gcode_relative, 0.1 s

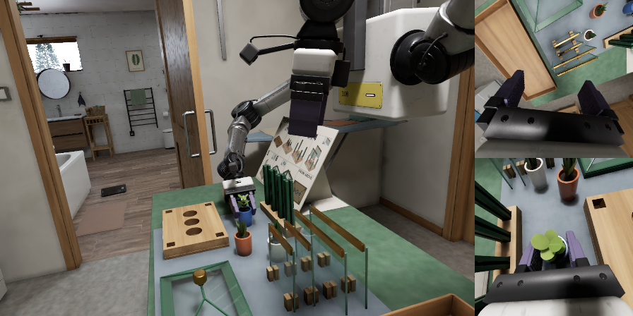R 473 10 64, 0 82 -57, 100 0 0, 42. L 448 380 373, 14 -8 -99, -57 -82 -2, 94. Camera 659 798 450, -21 -94 -26, -97 24 -9

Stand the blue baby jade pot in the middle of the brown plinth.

T1 G91 G1 X1.2 Y-0.4 Z8.0 A0.0 B0.0 C-0.5 S31.9
